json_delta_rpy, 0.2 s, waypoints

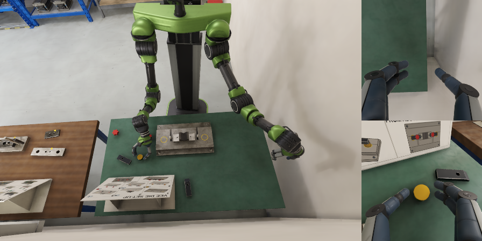R 703 -216 892, 69 -31 -66, -26 -95 18, 50, tips 0 -34 146, 12 33 147, -12 33 147. L 673 610 1032, 0 0 -100, -2 100 0, 53, tips 0 36 146, 12 -34 147, -12 -34 147. Base. Camera 1005 155 1997, -46 -11 -88, -12 99 -6

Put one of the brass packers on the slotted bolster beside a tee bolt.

{"right": {"position": {"x": 4.5, "y": -1.6, "z": -10.7}, "rotation": {"roll": 0.0, "pitch": -0.1, "yaw": 0.0}, "thumb": {"thumb_x": 0.0, "thumb_y": 0.3, "thumb_z": -0.1}, "index": {"index_x": 0.0, "index_y": -0.2, "index_z": -0.1}, "middle": {"middle_x": 0.0, "middle_y": -0.6, "middle_z": -0.1}}, "left": {"position": {"x": 0.0, "y": 0.2, "z": -0.2}, "grip": 0.43, "thumb": {"thumb_x": 0.0, "thumb_y": -0.2, "thumb_z": 0.0}, "index": {"index_x": 0.0, "index_y": -0.3, "index_z": 0.0}, "middle": {"middle_x": 0.0, "middle_y": -0.3, "middle_z": 0.0}}, "base": {"forward": 0.1, "left": -0.2, "turn_left": 0.0}}
